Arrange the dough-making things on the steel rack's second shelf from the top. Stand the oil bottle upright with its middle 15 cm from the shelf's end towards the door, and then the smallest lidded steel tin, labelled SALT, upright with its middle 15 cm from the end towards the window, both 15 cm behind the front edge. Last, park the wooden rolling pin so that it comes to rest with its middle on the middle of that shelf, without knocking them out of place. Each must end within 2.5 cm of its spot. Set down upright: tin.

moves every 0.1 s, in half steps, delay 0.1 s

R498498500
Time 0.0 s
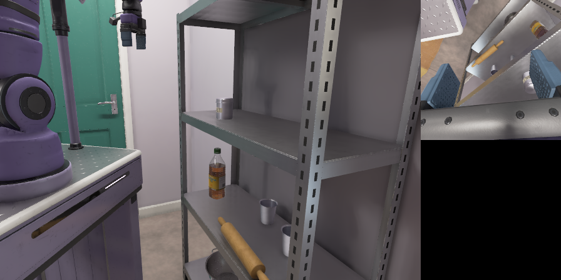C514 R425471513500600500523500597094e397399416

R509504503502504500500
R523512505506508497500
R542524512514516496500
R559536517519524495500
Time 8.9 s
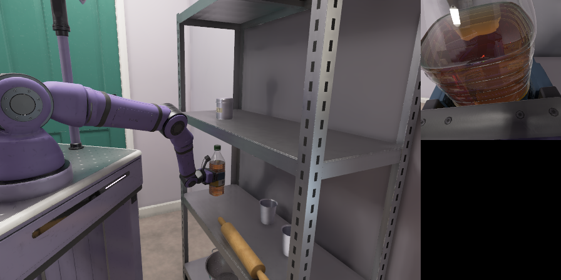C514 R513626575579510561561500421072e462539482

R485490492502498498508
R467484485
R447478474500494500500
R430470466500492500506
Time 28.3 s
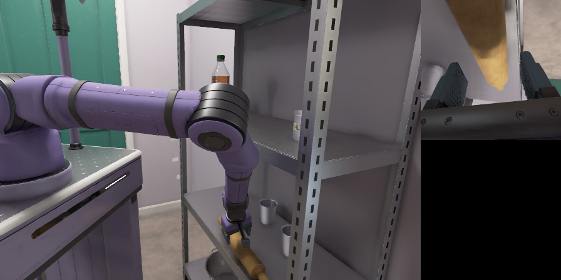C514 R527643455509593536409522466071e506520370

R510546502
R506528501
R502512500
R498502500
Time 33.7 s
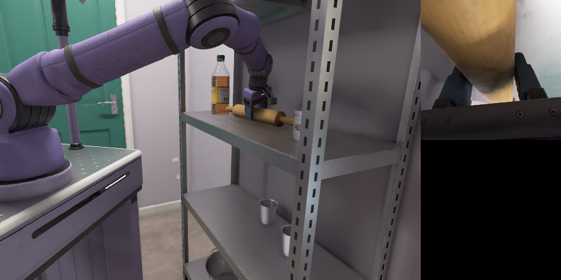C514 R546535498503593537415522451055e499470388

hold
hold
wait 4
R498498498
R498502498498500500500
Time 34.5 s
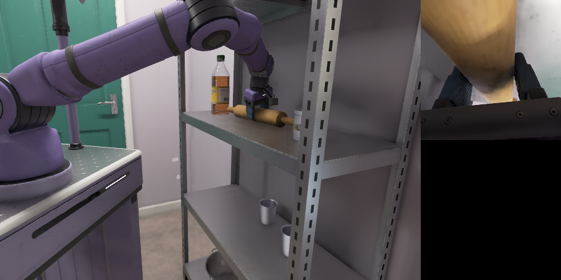C514 R546535499503593537416523451055e499470388

R498502498
R498500498
hold
R498498498
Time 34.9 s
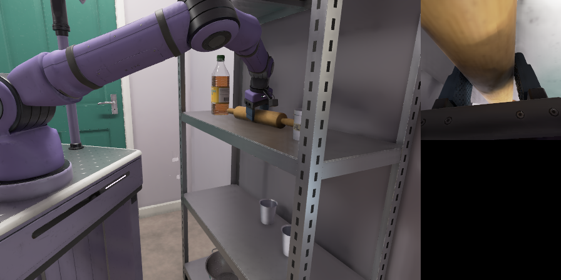C514 R546537498503593536415522451055e500471389

hold
R498500500500500498510
R498500500500500498503
R498500498500500500514
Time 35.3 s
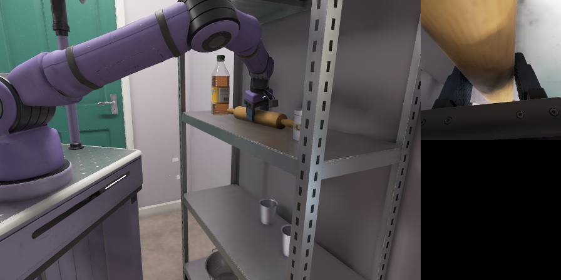C514 R546537498503593537416522451057e500471388

R498498498
hold
hold
hold
hold
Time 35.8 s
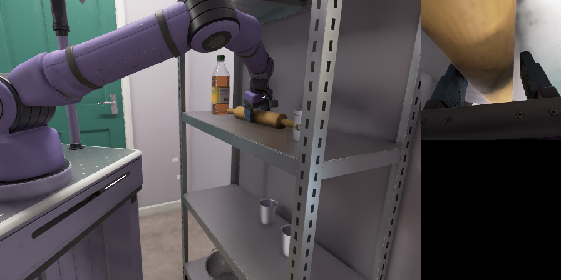C514 R546537498503593537416522451071e500471388

R496484499
R491466497e495490493
R485442492
R476428488
R452428479
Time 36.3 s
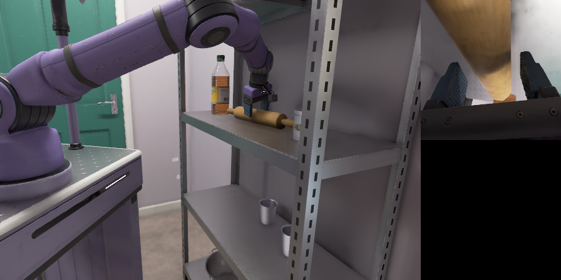C514 R545531497503593537415522451071e498468387

R428440469
R413458461
R404470458e459448442
R400478457e457452442
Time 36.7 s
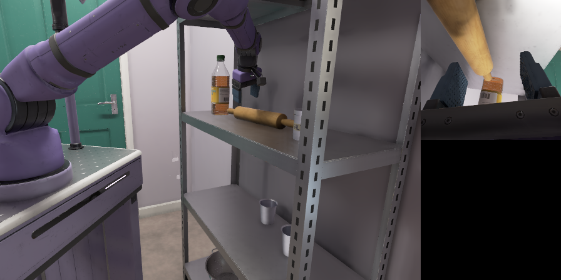C514 R531518491504593537416523452071e491455378

R400484455e453452447
R404488458e454456452
R413490463e457462458
R435492472e467474471
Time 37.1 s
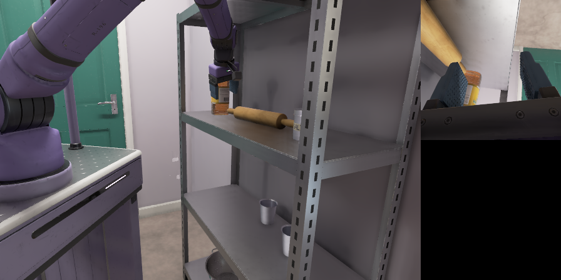C514 R511514481504593537415523452071e481444366

R457494482e479484481
R479498493e493494491
hold
hold
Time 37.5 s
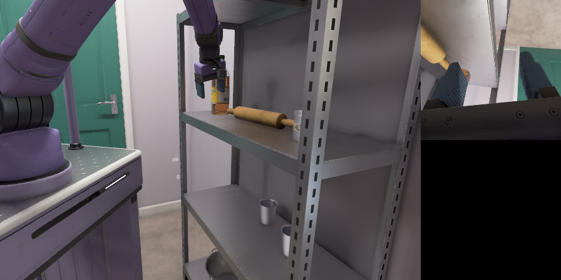C514 R501514477504593537416522451071e475439361

R498498500
hold
hold
hold
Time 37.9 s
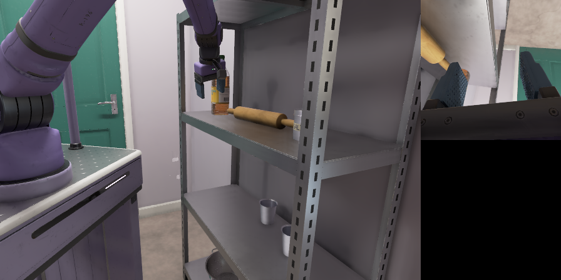C514 R501514477503593537415522451071e476439361

hold
hold
hold
hold
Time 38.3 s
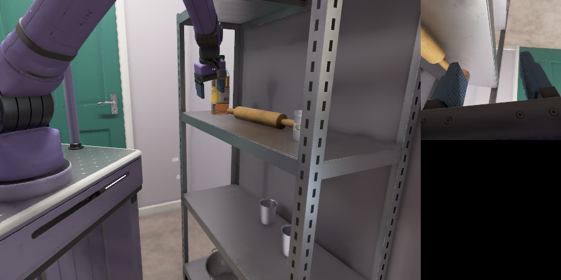C514 R501514477503593537415522451071e476440361

done
